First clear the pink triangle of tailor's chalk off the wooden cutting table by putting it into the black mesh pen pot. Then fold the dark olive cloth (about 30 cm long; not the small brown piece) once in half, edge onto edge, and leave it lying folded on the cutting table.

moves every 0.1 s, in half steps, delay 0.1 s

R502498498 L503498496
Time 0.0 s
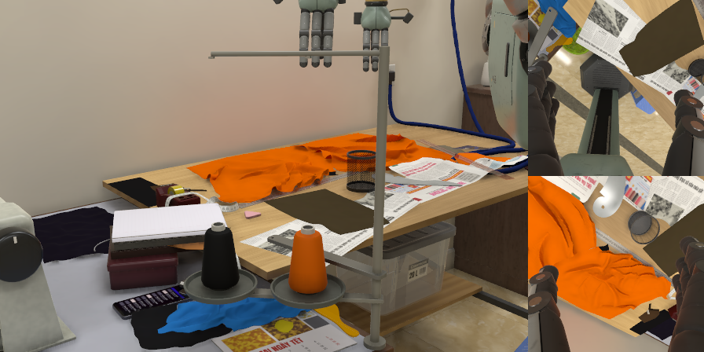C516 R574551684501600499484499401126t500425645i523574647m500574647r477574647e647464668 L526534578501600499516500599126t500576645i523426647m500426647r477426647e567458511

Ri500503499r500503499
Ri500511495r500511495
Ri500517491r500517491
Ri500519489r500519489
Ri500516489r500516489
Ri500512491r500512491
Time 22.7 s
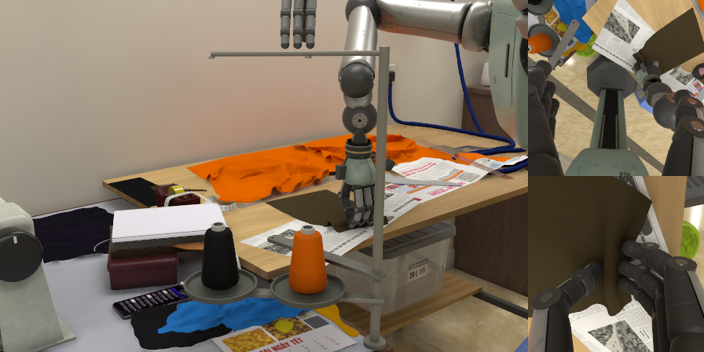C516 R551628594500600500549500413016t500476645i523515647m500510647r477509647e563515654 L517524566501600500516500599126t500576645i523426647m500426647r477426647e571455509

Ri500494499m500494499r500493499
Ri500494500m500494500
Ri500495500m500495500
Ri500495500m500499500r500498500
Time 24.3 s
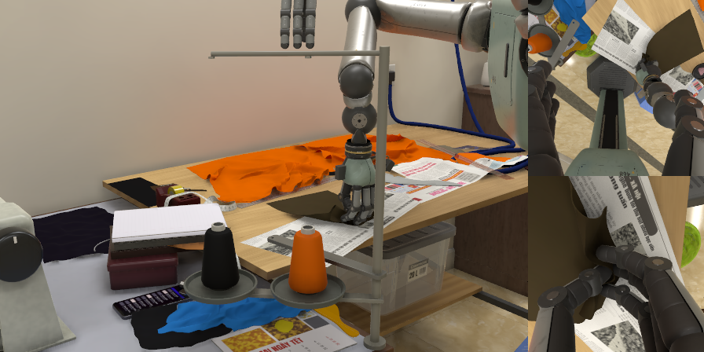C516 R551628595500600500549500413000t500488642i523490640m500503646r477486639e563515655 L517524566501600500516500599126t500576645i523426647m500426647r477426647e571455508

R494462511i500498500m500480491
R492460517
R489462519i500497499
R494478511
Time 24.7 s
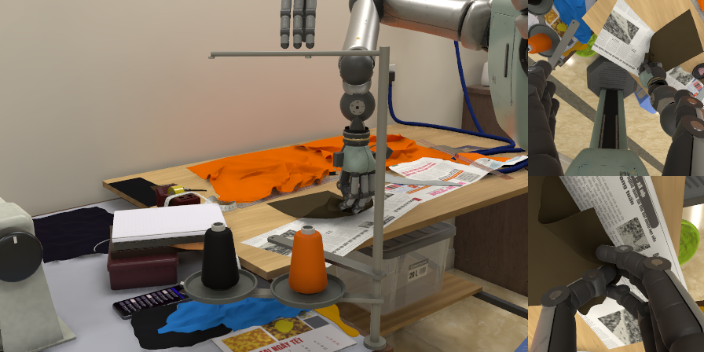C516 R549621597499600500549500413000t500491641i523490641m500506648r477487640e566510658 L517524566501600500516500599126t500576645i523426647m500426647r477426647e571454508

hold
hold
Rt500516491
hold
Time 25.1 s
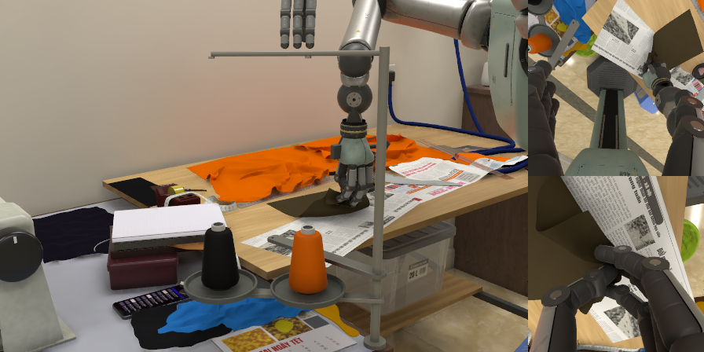C516 R548618599500600500549500413000t500492640i523489640m500506649r477486640e568508660 L517524566501600500516500599126t500576645i523426647m500426647r477426647e571454509

Rm500478489
hold
R495490507
R487478522
R476472539e525480524
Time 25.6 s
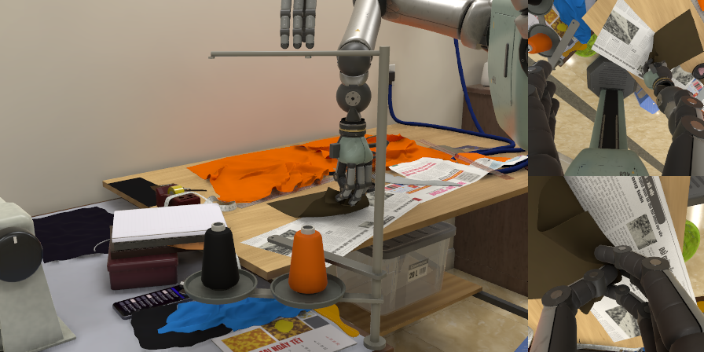C516 R547617600500600500549500413000t500493640i523489640m500506649r477486640e568508660 L517524566501600500516500599126t500576645i523426647m500426647r477426647e571454509

R470476552500500498500e528482528
R465486560e526494528
R465500562e523504525
R465514560e517512523
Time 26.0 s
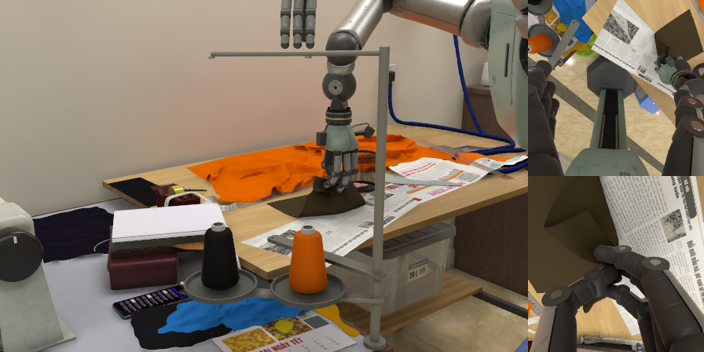C516 R541613613501600500549500413000t500493640i523489640m500506649r477486640e575505666 L517524566501600500516500599126t500576645i523426647m500426647r477426647e571454508

R466524556e510516516
R471532550
R476538541e502536512
R484536528e500544512
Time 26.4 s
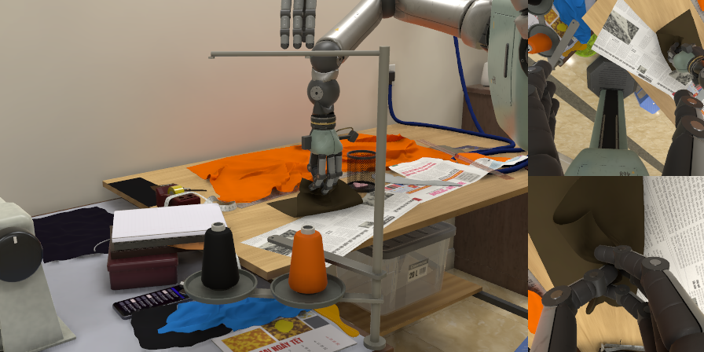C516 R534620625501600500549499413000t500493640i523489640m500506649r477486640e578508670 L517524566501600500516500599126t500576645i523426647m500426647r477426647e571455508

R490532517
R495520507
hold
hold
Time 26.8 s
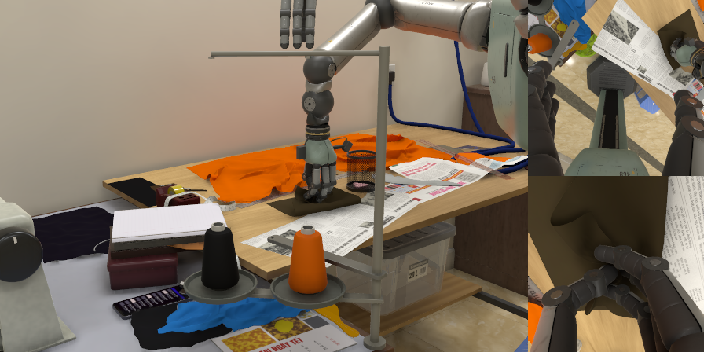C516 R532626628501600500549500413000t500493640i523489640m500506649r477486640e578515672 L517524566501600500516500599126t500576645i523426647m500426647r477426647e571454508

R502498498
hold
R500498500
R497498504
R497498506
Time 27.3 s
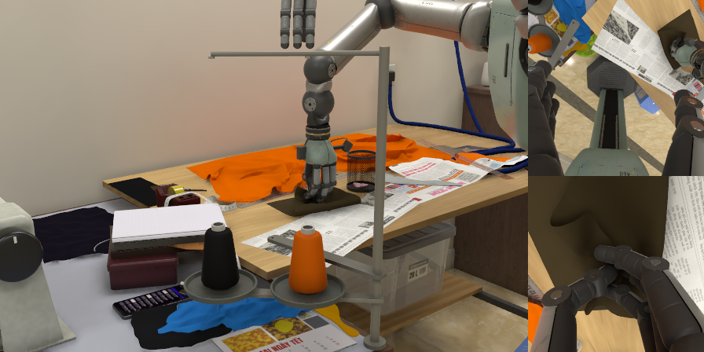C516 R531626629500600500549500413000t500493640i523489640m500506649r477486640e578515672 L517524566501600500516500599126t500576645i523426647m500426647r477426647e571454508

R500498502500500502500
R500498500t500513493i500501500m500481490r500503500
Rt500503499i500513504m500494495r500515504
Rt500490504i500524506m500509498r500527507
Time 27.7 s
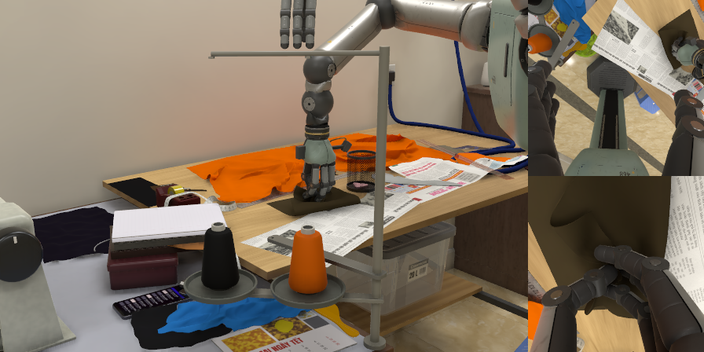C516 R531626630500600500549500413000t500493640i523489640m500506649r477487640e578515672 L517524566501600500516500599126t500576645i523426647m500426647r477426647e571454508

Rt500485505i500528506m500513498r500530506
Rt500483505i500521503m500513498
Rt500490502m500508500
Rt500496500m500503500
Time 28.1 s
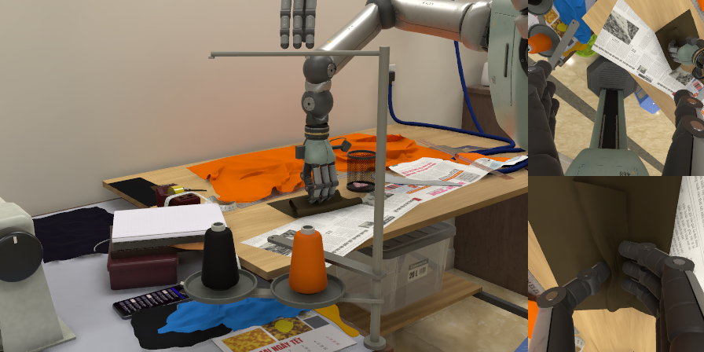C516 R531626630500600500549500413018t500482644i523515646m500517646r477516646e578515672 L517524566501600500516500599126t500576645i523426647m500426647r477426647e571454508

hold
R499498504t500497500i500504500m500503500r500504500
R494498513t500494500i500507500m500507500r500507500
R487498522t500493500i500507500m500507500r500507500
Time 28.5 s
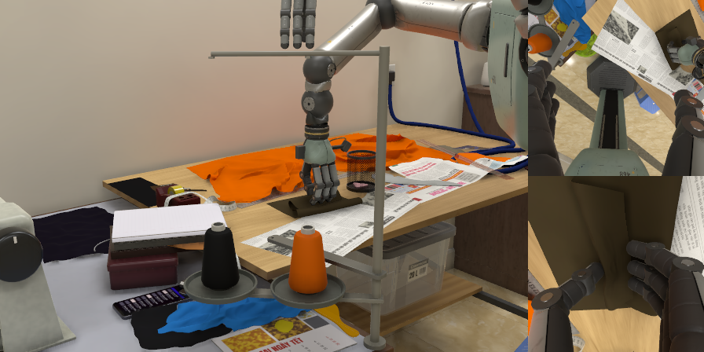C516 R531626630500600500549500413026t500477644i523521646m500521646r477521647e578515672 L517524566501600500516500599126t500576645i523426647m500426647r477426647e571454508

R482498530i500505500
R481498534
R483498534
R483496534
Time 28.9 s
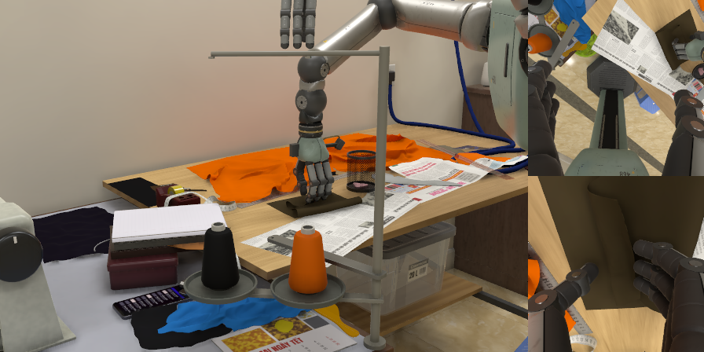C516 R527626636500600500549500413039t500471645i523527646m500527647r477527647e579515673 L517524566501600500516500599126t500576645i523426647m500426647r477426647e571454508

R483492532
R484486528e502506502
R486478524e502506502
R489466519
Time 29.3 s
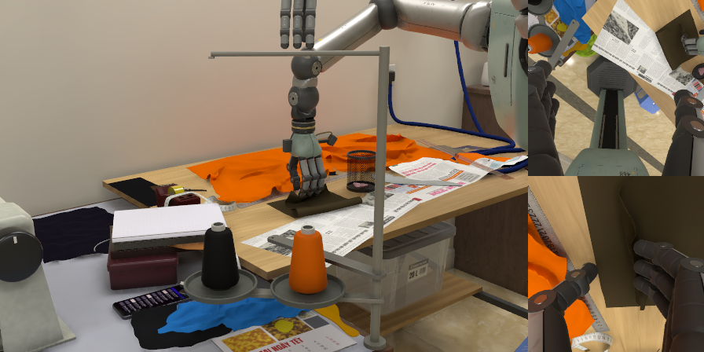C516 R523625644500600500549500413039t500471645i523528646m500528647r477528647e581516674 L517524566501600500516500599126t500576645i523426647m500426647r477426647e571454508

R494450511
R499434504t500496500i500504500m500504500r500504500
R502420500t500493500i500507500m500508500r500508500
R505408493t500490500i500510500m500510500r500510500
